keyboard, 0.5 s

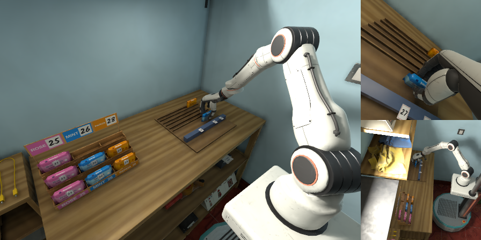R 204 632 932, 0 100 1, -67 0 74, 17, tips 21 47 177, 34 86 178, 9 85 178, -15 60 80, -31 59 72. Base. Camera 1493, 2 59 81, 100 -4 0

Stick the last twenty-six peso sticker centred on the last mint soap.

> a6 r36 s20 i2 j2 x14
